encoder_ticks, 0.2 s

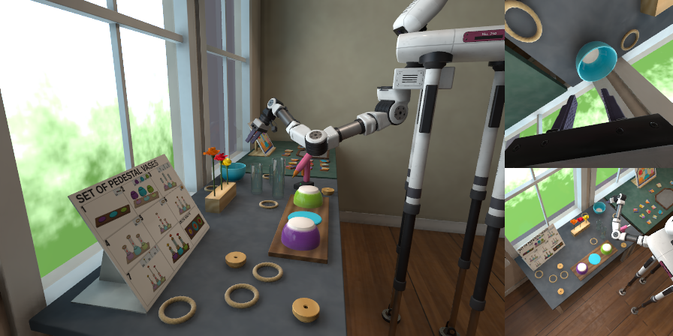R joints -44 68 65 96 -38 -94 -28, 899 57 993, 55 18 -81, 3 97 24, 45. Torso joints 679. Base. Camera 185 1440 1255, 44 -86 -26, -89 -45 0
1546,2817,2792,3136,1620,975,1735,45,679,0,0,2048

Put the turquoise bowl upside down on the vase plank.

1614,2874,2778,2946,1512,962,1896,45,679,0,0,2048
